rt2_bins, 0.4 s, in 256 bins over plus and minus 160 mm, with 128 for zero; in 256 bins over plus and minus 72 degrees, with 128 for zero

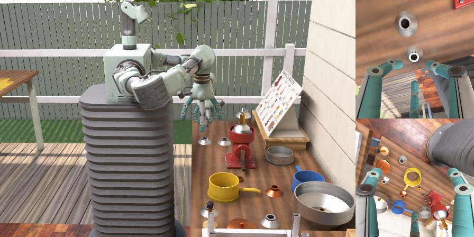R 338 -331 351, 0 0 -100, 0 100 0, 142, tips 0 -82 147, 71 41 147, -71 41 147. L 374 226 121, 0 0 -100, 20 -98 0, 56, tips 0 36 147, 32 -18 147, -31 -18 147. Base. Camera 301 -1629 861, -4 93 -36, 100 4 -1

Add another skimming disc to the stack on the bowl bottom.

0 128 128 128 128 128 128 0 128 128 128 128 128 128 128 128 128 127 130 91 128 128 128 155 128 128 128 128 128 128 128 128 128 128 128 128
